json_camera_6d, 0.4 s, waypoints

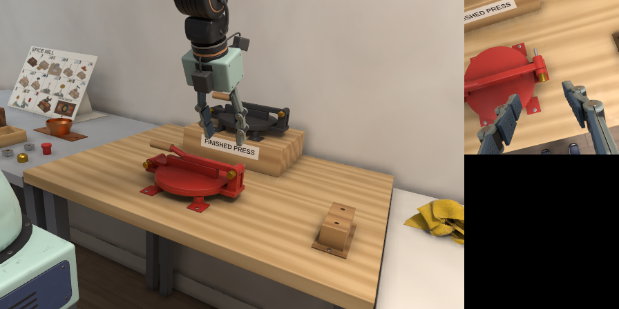R -17 -48 741, 12 74 67, 88 23 -41, 65. Base. Camera 406, 9 -94 -34
{"arm": {"position": [-0.017, -0.048, 0.741], "rotation": [0.451, -0.637, 0.626, 0.885, 0.226, -0.407], "gripper": 0.065}, "base": [0.000, 0.000, 0.000]}

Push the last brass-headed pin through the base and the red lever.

{"done": true}
